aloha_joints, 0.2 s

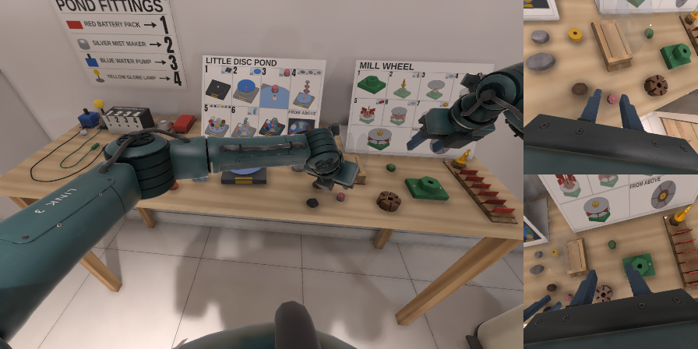R joints 68 49 -50 85 -121 83 25, 618 -332 157, 50 1 -86, 2 -100 0, 50. L joints 80 2 -91 73 59 -54 -129, 567 -139 61, 46 -40 -79, -51 -85 13, 33. Torso joints 330. Base. Camera 113 10 466, 75 9 -66, 12 -99 0
[1.398, 0.037, -1.590, 1.271, 1.028, -0.949, -2.253, 0.30, 1.186, 0.851, -0.876, 1.488, -2.104, 1.456, 0.444, 0.46, 0.330, 0.000, 0.000, 0.000]

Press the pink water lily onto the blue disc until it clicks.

[1.428, -0.053, -1.612, 1.168, 1.086, -1.000, -2.385, 0.30, 1.185, 0.852, -0.876, 1.487, -2.104, 1.454, 0.441, 0.46, 0.330, 0.000, 0.000, 0.000]
